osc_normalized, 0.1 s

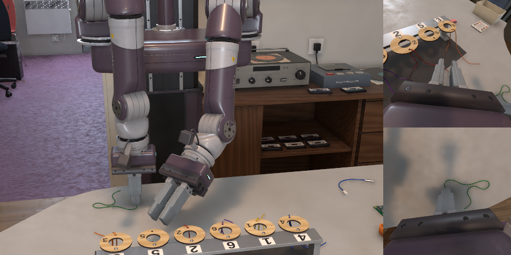R 394 -133 792, 0 0 -100, -7 -100 0, 0. L 552 -93 841, 56 -62 -54, -74 -67 -1, 18. Base. Camera 1310 -164 1303, -92 16 -35, 17 98 0

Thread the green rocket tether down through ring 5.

[0.002, 0.001, 0.006, 0.003, -0.008, 0.000, 0.99, 0.000, 0.000, 0.000, 0.000, 0.000, 0.000, 0.62, 0.000, 0.000, 0.000]
